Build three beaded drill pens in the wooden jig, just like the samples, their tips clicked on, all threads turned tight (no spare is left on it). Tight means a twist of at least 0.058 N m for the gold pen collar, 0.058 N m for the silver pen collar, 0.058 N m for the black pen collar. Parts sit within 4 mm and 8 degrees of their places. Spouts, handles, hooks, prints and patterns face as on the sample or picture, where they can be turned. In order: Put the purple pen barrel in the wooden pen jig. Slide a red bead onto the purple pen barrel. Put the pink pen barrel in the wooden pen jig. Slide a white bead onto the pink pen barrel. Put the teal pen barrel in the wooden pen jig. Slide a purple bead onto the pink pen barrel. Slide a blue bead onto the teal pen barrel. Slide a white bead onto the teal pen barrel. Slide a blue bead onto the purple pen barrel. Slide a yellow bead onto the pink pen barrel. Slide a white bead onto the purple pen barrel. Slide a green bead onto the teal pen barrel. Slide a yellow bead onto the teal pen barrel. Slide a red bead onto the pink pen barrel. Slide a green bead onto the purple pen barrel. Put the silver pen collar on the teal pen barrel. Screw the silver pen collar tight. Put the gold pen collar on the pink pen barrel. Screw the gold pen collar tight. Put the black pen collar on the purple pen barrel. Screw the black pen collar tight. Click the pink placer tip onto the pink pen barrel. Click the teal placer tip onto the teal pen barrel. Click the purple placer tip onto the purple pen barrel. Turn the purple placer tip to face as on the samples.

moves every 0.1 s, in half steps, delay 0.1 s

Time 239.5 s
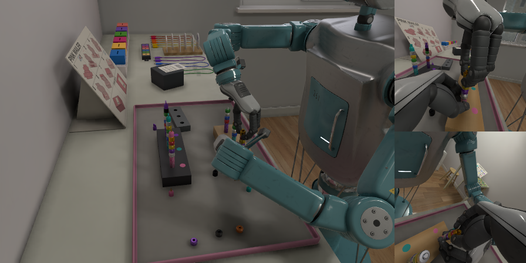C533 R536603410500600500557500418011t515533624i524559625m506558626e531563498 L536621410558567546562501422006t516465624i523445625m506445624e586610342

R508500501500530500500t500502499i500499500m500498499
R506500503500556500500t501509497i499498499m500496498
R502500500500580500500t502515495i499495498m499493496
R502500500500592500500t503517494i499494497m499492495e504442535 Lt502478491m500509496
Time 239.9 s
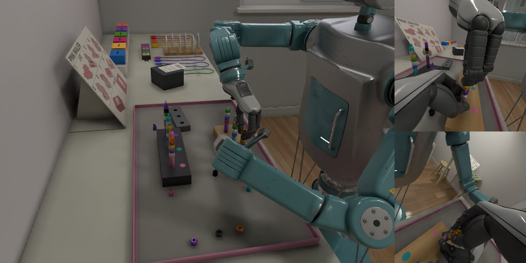C533 R537603411500600500537500407008t514534624i523557625m507557626e531561502 L536621410558567546562501422006t516465624i523445625m506444625e586610342

R502500500500592500500t504519493i499493497m499489495e504454515 Lt503474489i497515493m500511495
R502500500500592500500t505520492i499493497m499488494e501480494 Lt503473489
R500500500500596500500t506520493m499487494
R500498500500598500500 Li496515493
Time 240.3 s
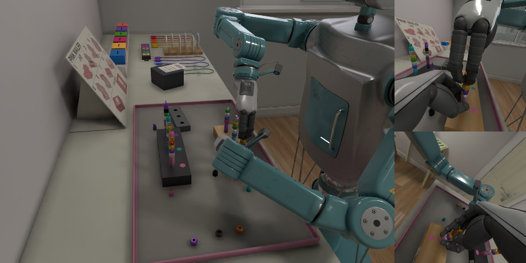C533 R537603411500600501473501404005t512537623i524555624m506558625e531553506 L536621410558567546562501422005t515465624i524445625m507444625e586610342

R500498498500596502500t508517493i498493497m500486493
R500498500500596502500
R500498500500594500500e517480416 Lt506474489m498513493
R500500500500496500500t510517494i498494498m500485493 L500500500500500500500
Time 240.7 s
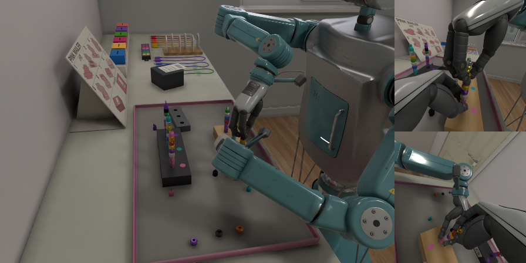C533 R537603410501600499414500449003t510538622i524554623m505559626e533549490 L536621410558567546562500421006t512464623i522445625m507442626e586610342

Lt508476490m499516492
Rt511517494 Lm500517491
hold
hold
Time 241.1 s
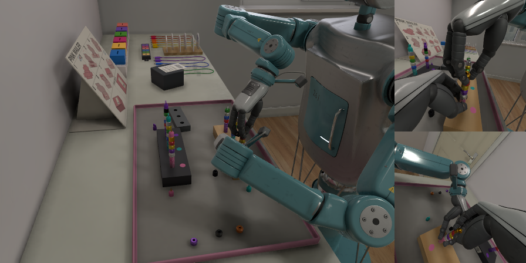C533 R537603410501600499419500441004t512538623i524556624m505558625e532550495 L536621410558568546562500421005t511463623i522445625m509441626e586610343

Ri498491497 Lt509476491
hold
Lt510476490
Rt509516494i498492497m500487494
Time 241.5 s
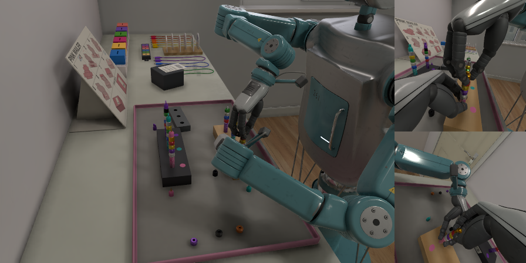C533 R537603410501600499419500441004t513538623i524555625m505558625e532550495 L537621410558568546562500421005t512463623i522445625m509441626e586610343

R500500502500488500500t504507498i499497499m500494498
R500502500500474500500t500499500i500501500m500501500
R498504500500474500500i500501500
R496504499t501499500i500502500m500501500
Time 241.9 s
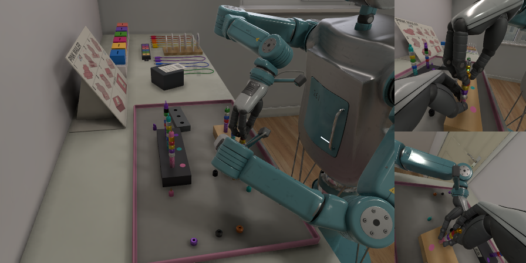C533 R537603410501600499425500434006t512537623i524556625m505559626e532551497 L536621410558568546562500421006t513463623i522444625m509441626e586610343

R496500499t501498500i500503500m500501499
R498492500t501497500i500505500m500503499 Lt507477491i498515494m497514493
R498482500t502490500i500511500m500509499 Lt503489497i500507498m498506498
R500474500500500500500t503489501i500510501m501507500 Lt498500500i500499500m500499501
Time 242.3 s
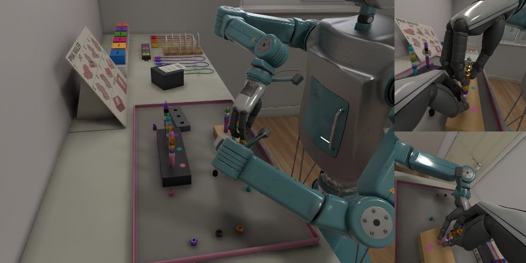C533 R537603410501600500429500430011t512534623i524559625m505561625e532551498 L536621410558568546562501422006t516465624i522444625m508444624e586610343

R500474500t502493501i500506501 Lt498500499i499498500m501497501
R497476504t501498500 Lt498500499i499498500m501497500
R491476519498498498500t501501500 Lt499501499i499498500m501497500
R485470538495494493500 Lt500500499i500499500
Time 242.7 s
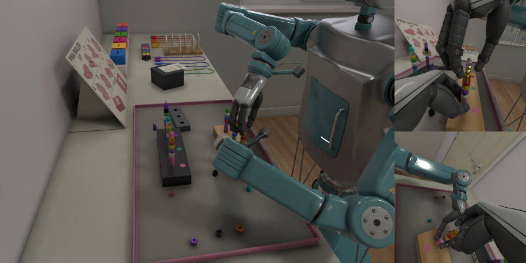C533 R537598410501600500429500429029t514525624i524568626m506568625e532549499 L536621410558568546562501422011t515467624i522442626m508441625e586610342

R477472561492488488500 L498496500495498503500t500506500i500492499m500493500
R472478580491484484500 L494492497490494508500t500507501i501492500m499493500
R465486593489482480500 L493488495483490513500t500505501i501493500
R463490597487480480500e529530623 L493486495478488519500i501497500m498498500
